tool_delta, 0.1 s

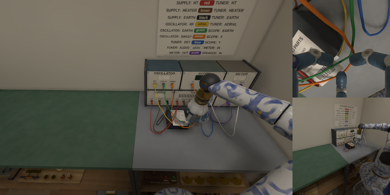R 236 523 462, -3 99 14, 19 14 -97, 28, tips 0 -22 133, 20 11 133, -19 11 133. Base. Head 1 39. Camera 622, 0 63 78, 100 0 0

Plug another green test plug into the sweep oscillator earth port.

R500497478500500500499t500500500i500500500m499500500 E500500
